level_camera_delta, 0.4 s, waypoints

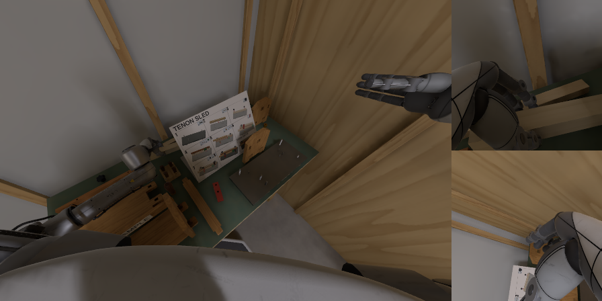R 317 174 320, -81 13 57, 57 41 71, 104, tips 9 -10 133, 25 112 135, 7 113 135, -11 113 131. L -334 627 465, 26 91 31, 62 9 -78, 23, tips 14 -24 134, 30 -63 135, 6 -65 135, -11 -66 131. Base. Head 6 53. Camera 1511, 0 80 59, 100 0 0

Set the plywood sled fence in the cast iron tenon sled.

R500500500500500500500 L500496500502500497485t504457483i491522490m500512495r500506498 B500500500
